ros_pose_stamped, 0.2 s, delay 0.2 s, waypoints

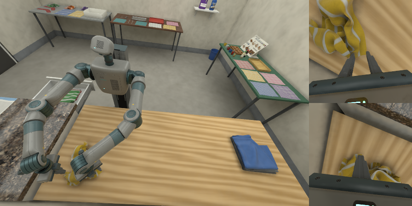R 790 -126 848, 0 0 -100, -97 -25 0, 0. L 771 80 842, 0 0 -100, -74 67 0, 41. Base. Camera 864 379 1752, -63 3 -77, -8 99 11
right_pose: {position: {x: 0.7904, y: -0.1256, z: 0.8478}, orientation: {x: -0.790, y: 0.613, z: -0.001, w: 0.001}}
right_gripper: {position: 0.0000}
left_pose: {position: {x: 0.7713, y: 0.0800, z: 0.8424}, orientation: {x: 0.407, y: -0.914, z: 0.000, w: 0.001}}
left_gripper: {position: 0.0410}
base: {forward: 0.0000, left: 0.0000, turn_left: 0.000}

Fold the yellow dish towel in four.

right_pose: {position: {x: 0.7900, y: -0.1266, z: 0.8488}, orientation: {x: -0.793, y: 0.609, z: 0.002, w: -0.001}}
left_pose: {position: {x: 0.7712, y: 0.0800, z: 0.8314}, orientation: {x: 0.407, y: -0.913, z: 0.002, w: 0.001}}
base: {forward: 0.0002, left: -0.0001, turn_left: 0.001}
